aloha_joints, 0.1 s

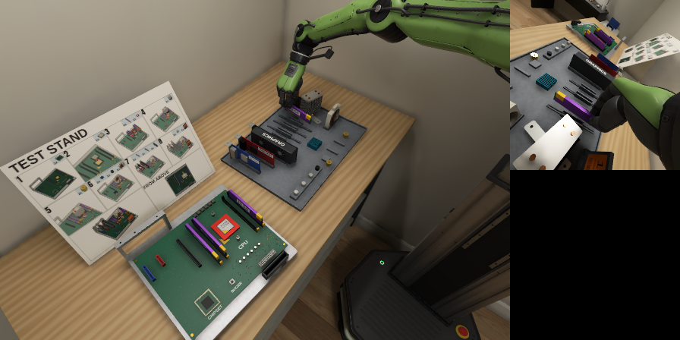R joints -60 71 29 68 62, 61 -708 82, -7 -1 -100, 98 19 -7, 1, tips 14 39 124, 19 56 125, 5 55 124, -10 42 56. Torso joints 779. Base. Camera 685 -168 730, -41 -48 -78, -76 65 0
[-1.042, 1.248, 0.504, 1.178, 1.090, 0.01, 0.014, 0.039, 0.124, 0.019, 0.056, 0.125, 0.005, 0.055, 0.124, -0.010, 0.042, 0.056, 0.779, 0.000, 0.000, 0.000]

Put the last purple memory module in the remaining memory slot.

[-1.042, 1.250, 0.500, 1.182, 1.092, 0.00, 0.019, 0.070, 0.108, 0.020, 0.038, 0.117, 0.005, 0.040, 0.116, -0.010, 0.043, 0.056, 0.778, 0.000, 0.000, 0.000]
